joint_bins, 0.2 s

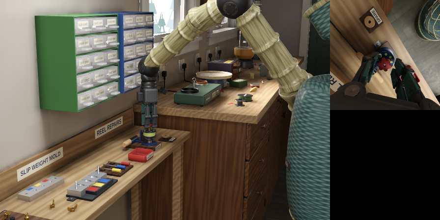R joints 146 -13 -32 106 33 -53 117, 692 -389 112, 0 -1 -100, -34 94 -1, 44. Torso joints 411. Camera 536 1450 606, 5 -97 -23, -100 -5 1

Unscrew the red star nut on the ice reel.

128 127 128 128 129 128 131 101 128
